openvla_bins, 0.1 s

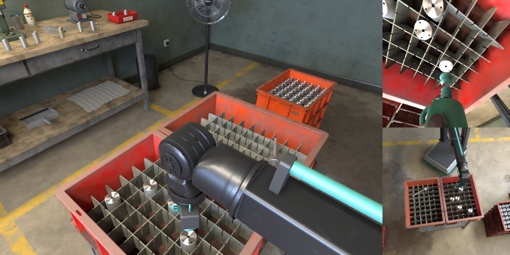R -5 188 475, 0 80 60, 100 -5 7, 40. Camera 554, 0 -80 -60

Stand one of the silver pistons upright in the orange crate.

128 133 132 128 128 128 0
